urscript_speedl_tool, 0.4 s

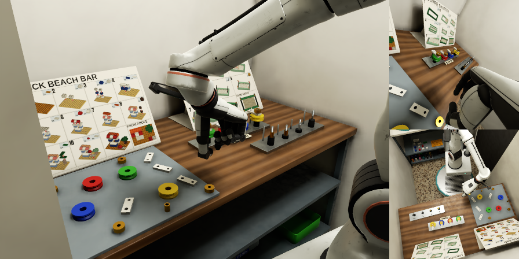R 50 401 729, 0 100 2, 59 -2 80, 10, tips 24 45 154, 25 89 157, 9 62 105, -14 57 94, -30 56 84. Base. Camera 1330, 0 41 91, 100 1 0

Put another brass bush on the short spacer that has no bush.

speedl(in_tool([0.035, -0.231, 0.021, 0.04, 0.01, 0.04]), a=5)
rq_move(238)
set_thumb([0.000, 0.000, 0.000])
set_index([0.000, 0.000, 0.000])
set_middle([0.000, 0.000, 0.000])
set_ring([0.000, 0.000, 0.000])
set_little([0.000, 0.000, 0.000])
set_base([0.000, 0.000, 0.000])
